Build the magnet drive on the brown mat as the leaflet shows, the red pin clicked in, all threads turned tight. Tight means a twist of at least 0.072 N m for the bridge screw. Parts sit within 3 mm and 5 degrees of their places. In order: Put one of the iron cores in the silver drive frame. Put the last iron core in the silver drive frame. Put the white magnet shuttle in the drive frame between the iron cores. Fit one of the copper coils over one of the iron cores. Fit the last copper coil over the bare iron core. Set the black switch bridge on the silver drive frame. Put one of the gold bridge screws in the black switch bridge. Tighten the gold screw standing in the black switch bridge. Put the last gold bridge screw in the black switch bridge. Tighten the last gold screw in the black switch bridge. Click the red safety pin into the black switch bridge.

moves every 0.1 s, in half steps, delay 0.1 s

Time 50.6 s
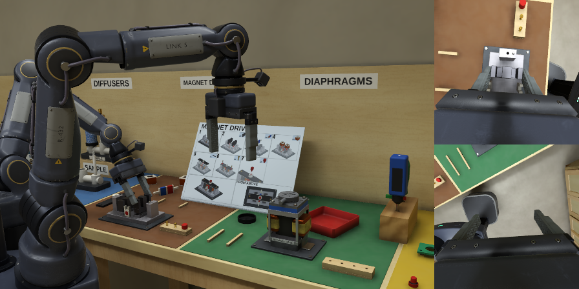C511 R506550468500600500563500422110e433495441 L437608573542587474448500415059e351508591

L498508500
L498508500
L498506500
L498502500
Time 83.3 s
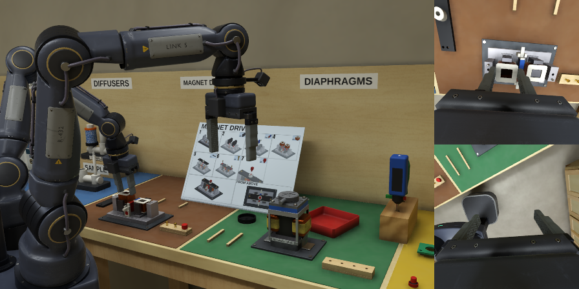C511 R506550468500600500563500422110e433495441 L422604583508599514585500447043e356498573

L496508498
L498508498
L500506500
hold
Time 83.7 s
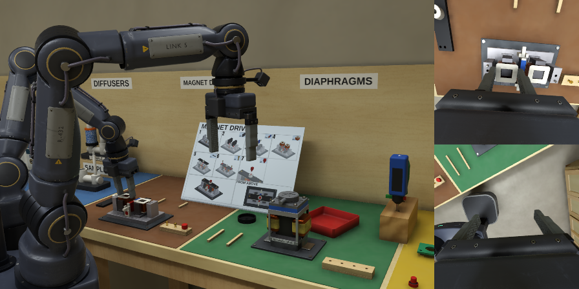C511 R506550468500600500563500422110e433495441 L422607583508599514585500447043e357498574

hold
L498496500500500500510
L498498500
hold
hold
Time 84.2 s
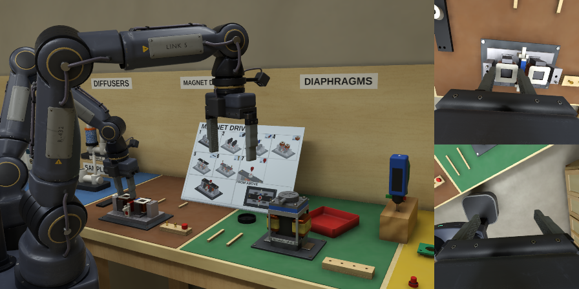C511 R506550468500600500563500422110e433495441 L422607583508599514585500447050e358498574

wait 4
L498498498
L496486502
L493470505
L488466521500518502500
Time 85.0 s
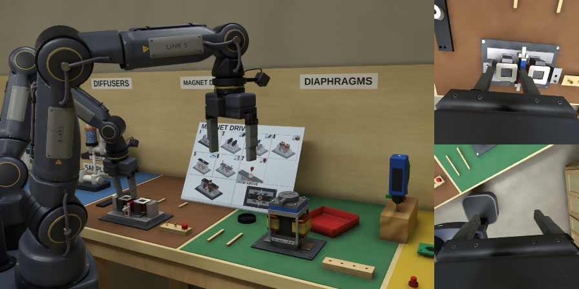C511 R507550468500600500563500422110e433495441 L422606583508599514585500447053e357498574

L478474544497548506500
L468484565497568508500
L463492577497578508500
L458498583499584508500
